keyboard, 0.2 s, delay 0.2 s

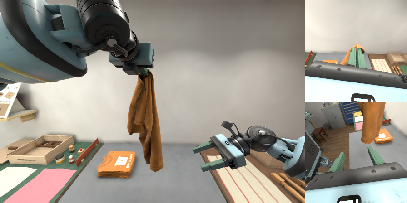R 178 298 319, -91 42 4, 3 -3 100, 70. L -34 -18 386, 22 34 91, 97 2 -24, 3. Base. Head 3 14. Camera 674, 0 24 97, 100 0 0

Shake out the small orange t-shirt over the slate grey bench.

L> z2
